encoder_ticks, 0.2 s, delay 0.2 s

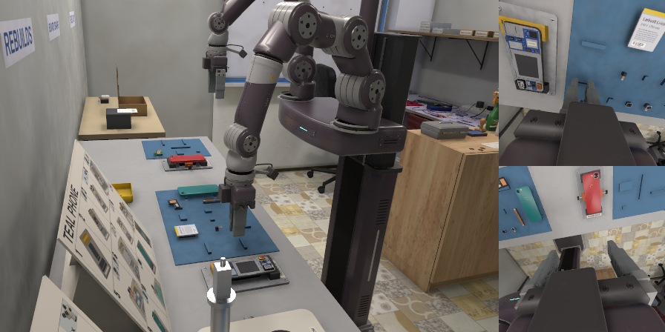R joints 8 0 15 121 0 44 -8, 346 -228 283, 0 0 -100, 0 -100 0, 94. L joints 17 36 35 91 -2 18 -15, 420 297 54, 0 1 -100, 0 -100 -1, 16. Torso joints 754. Base. Camera 690 1092 534, -32 -88 -35, -94 32 6
2137,2049,2215,3428,2047,2549,1960,94,2236,2452,2447,3080,2030,2256,1879,16,754,0,0,2048

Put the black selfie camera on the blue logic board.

2137,2048,2215,3429,2048,2549,1959,94,2100,2486,2435,3042,2042,2273,2003,16,754,0,0,2048
